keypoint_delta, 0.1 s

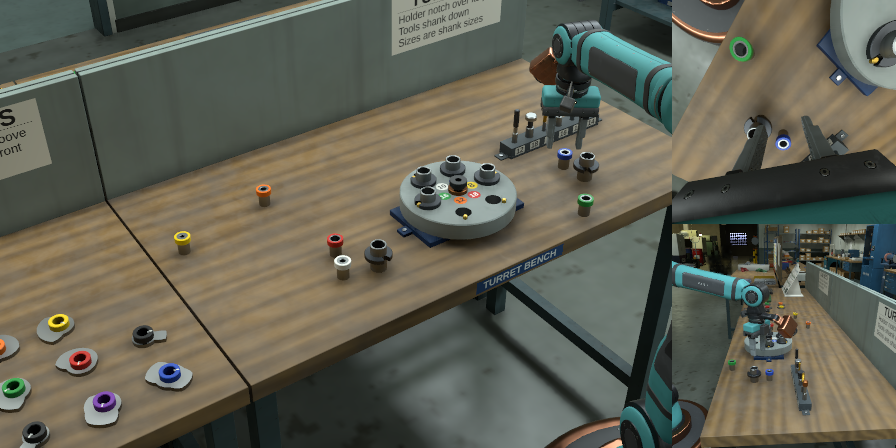R 443 997 1650, -1 100 0, -100 -1 9, 48. Base. Camera 1102, -2 59 81, 100 3 0

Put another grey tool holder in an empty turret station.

R550515517501500503501501495 B500500500
